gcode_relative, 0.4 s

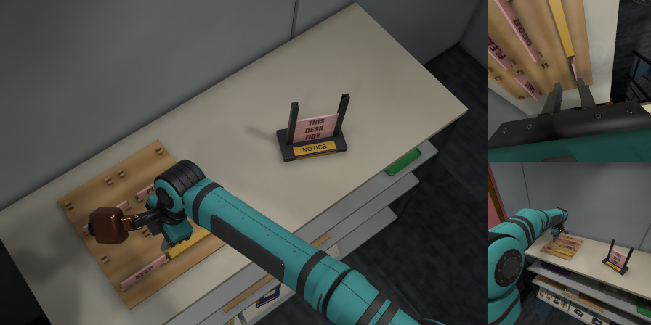R 740 109 928, 10 26 -96, -98 21 -4, 30. Camera 281 356 2244, 31 -35 -89, -71 -70 2

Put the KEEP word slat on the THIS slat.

G91 G1 X1.6 Y42.6 Z-33.4 A0.4 B1.0 C1.3 S29.8
